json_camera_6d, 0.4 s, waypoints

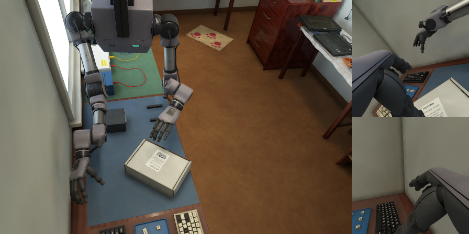R -326 293 1044, 46 87 17, -36 35 -87, 96, tips 15 -12 123, 26 104 125, 5 107 126, -16 106 122, -40 102 103. L -78 75 1250, -31 87 38, 41 -24 88, 96, tips 16 12 123, 26 -104 125, 5 -107 125, -16 -106 122, -39 -101 104. Base. Camera 1989, 7 -66 -75
{"right": {"position": [-0.326, 0.293, 1.044], "rotation": [0.816, -0.335, -0.472, -0.356, 0.353, -0.865], "gripper": 0.096, "thumb": [0.015, -0.012, 0.123], "index": [0.026, 0.104, 0.125], "middle": [0.005, 0.107, 0.126], "ring": [-0.016, 0.106, 0.122], "little": [-0.040, 0.102, 0.103]}, "left": {"position": [-0.078, 0.075, 1.250], "rotation": [-0.857, -0.432, 0.280, 0.409, -0.241, 0.880], "gripper": 0.096, "thumb": [0.016, 0.012, 0.123], "index": [0.026, -0.104, 0.125], "middle": [0.005, -0.107, 0.125], "ring": [-0.016, -0.106, 0.122], "little": [-0.039, -0.101, 0.104]}, "base": [0.000, 0.000, 0.000]}

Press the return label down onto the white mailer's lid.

{"right": {"position": [-0.325, 0.293, 1.044], "rotation": [0.816, -0.335, -0.472, -0.356, 0.352, -0.865], "gripper": 0.096, "thumb": [0.015, -0.012, 0.123], "index": [0.026, 0.106, 0.125], "middle": [0.005, 0.107, 0.126], "ring": [-0.016, 0.106, 0.122], "little": [-0.040, 0.102, 0.103]}, "left": {"position": [-0.073, 0.056, 1.239], "rotation": [-0.857, -0.423, 0.294, 0.348, -0.054, 0.936], "gripper": 0.096, "thumb": [0.015, 0.012, 0.123], "index": [0.026, -0.106, 0.125], "middle": [0.005, -0.107, 0.125], "ring": [-0.016, -0.106, 0.122], "little": [-0.040, -0.102, 0.103]}, "base": [0.000, 0.000, 0.000]}
